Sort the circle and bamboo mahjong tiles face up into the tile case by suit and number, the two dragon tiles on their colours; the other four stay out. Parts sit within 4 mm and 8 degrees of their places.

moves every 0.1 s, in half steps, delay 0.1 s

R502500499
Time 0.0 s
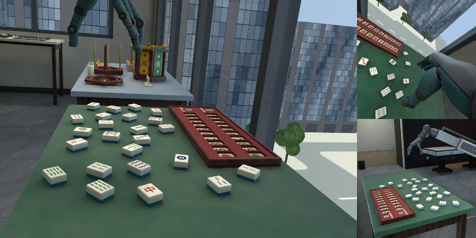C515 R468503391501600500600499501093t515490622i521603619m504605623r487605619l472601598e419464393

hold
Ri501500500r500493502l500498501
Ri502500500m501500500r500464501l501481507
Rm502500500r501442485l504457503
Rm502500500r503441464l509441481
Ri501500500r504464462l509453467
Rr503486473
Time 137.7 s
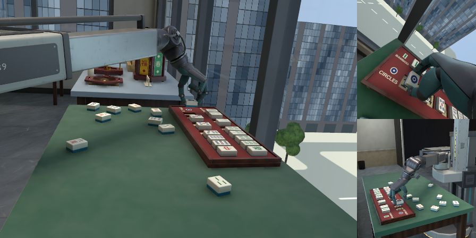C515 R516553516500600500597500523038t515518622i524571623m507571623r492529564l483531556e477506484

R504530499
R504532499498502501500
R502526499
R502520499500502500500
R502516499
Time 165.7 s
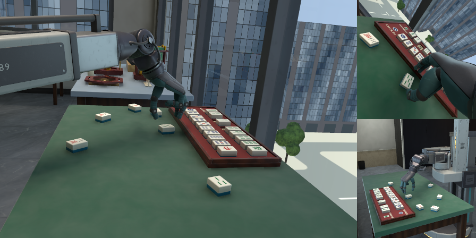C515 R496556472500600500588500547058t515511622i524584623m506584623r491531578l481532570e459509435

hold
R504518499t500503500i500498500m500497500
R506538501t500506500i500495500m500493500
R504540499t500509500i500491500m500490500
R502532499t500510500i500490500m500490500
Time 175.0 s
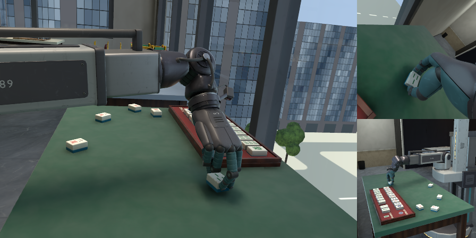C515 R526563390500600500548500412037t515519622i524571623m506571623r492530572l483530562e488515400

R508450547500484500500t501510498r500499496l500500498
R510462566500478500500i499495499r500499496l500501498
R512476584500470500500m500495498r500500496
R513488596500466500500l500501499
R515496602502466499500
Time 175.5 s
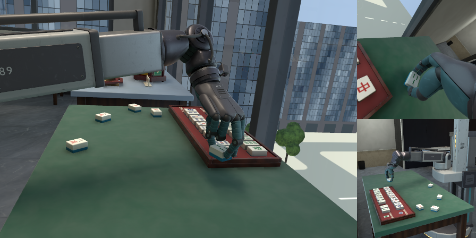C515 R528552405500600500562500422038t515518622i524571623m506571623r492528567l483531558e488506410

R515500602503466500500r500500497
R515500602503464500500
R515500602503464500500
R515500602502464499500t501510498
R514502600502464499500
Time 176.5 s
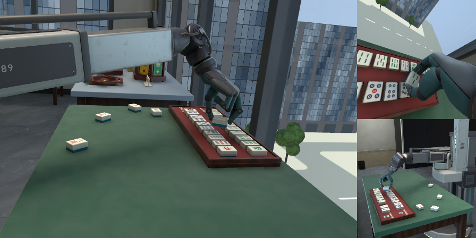C515 R535551459500600499597500474038t515518622i524571623m507571623r492528564l483531557e491504445

R515500602502464499500
R515502602502464499500
R514504600503466500500
R514506590503468500500
R512506579503472500500
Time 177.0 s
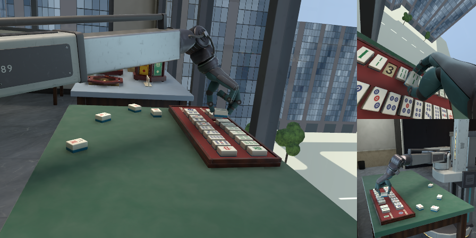C515 R539552487500600499600500506038t515518622i524571623m507571623r492528564l483531557e495505463

R508506557503480500500
R505504536503486500500
R505502516
hold
hold
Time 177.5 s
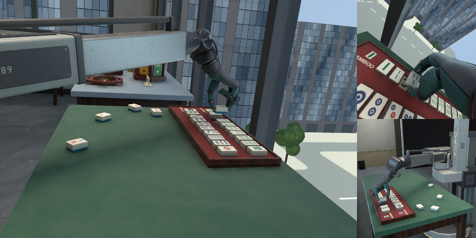C515 R541553501500600500597500523038t515518622i524571623m507571623r492528564l483531557e499506472

R500500497
hold
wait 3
R500514497
R500528497
R500532500
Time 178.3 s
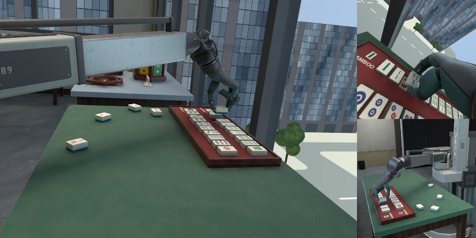C515 R541554501500600500597500523038t515518622i524571623m507571623r492528564l483531557e499507471

R500526500
R502520499
R500514497
R500510497
R502506499
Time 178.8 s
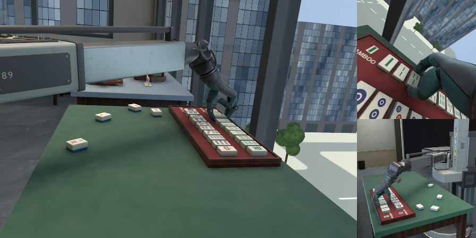C515 R541561501500600500597500523038t515518622i524571623m507571623r492528564l483531557e499513472

hold
R502500499
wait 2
R500498497t501507499i500496500m499497500
Rt500502500i500499500m500499500r500500499
R502498499t500499500i500500499m500500499r500500499
R502498499i500501500m500500499r499500500
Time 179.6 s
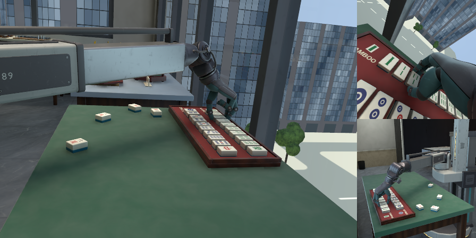C515 R541562501500600500597500523039t515517622i524572623m506572623r492528564l483531557e498514471

Rt500499500m500501500r499500500
R502496499i500501500m500501500r500500499
R502486499t500497500i500503500m500503500r500500499
R500476497t500494500i500508500m500509500r500500503l500500504
R499472498t500493500i500510500m500511500r500501506
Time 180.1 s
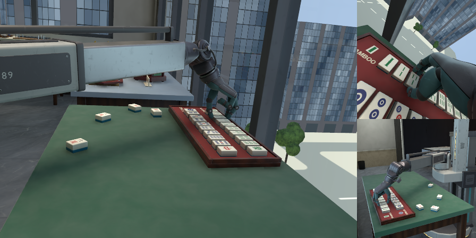C515 R541560501500600500597500523045t515514622i524575623m506574623r492528565l483531557e499512472

R497472500t500497500l500500508
R494458499r499503506l500499507
R490440497t500501500r499502505l500501507
R488424497t500501500l500501505
R489418499r500501502l500502504
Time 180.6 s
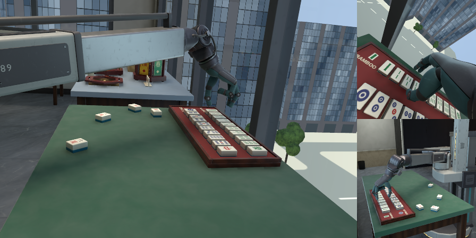C515 R539549501500600500597500523058t515511622i524583623m507584623r491531575l482531567e497503471

R489420499500498500500r500500502
R490430497l500501502
R493446498500500500500
R496466498
R499484498
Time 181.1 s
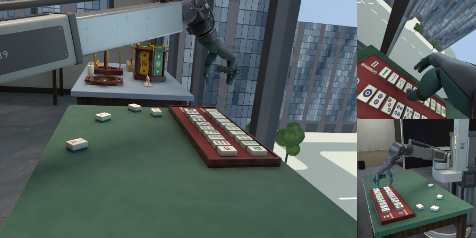C515 R536531501500600500597500523058t515511622i524583623m507584623r491531578l482532570e495487471

hold
R502500499
hold
hold
hold
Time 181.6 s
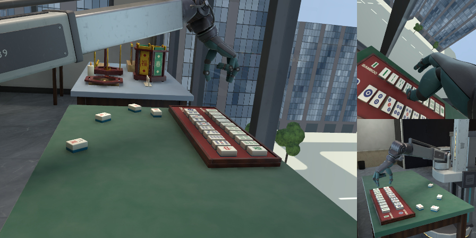C515 R536530501500600500597500523058t515511622i524583623m507584623r491531578l482532570e494485471

hold
hold
hold
hold
hold
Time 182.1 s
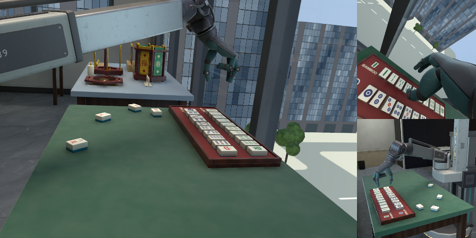C515 R536530501500600500597500523058t515511622i524583623m507584623r491531578l482532570e494485471

done
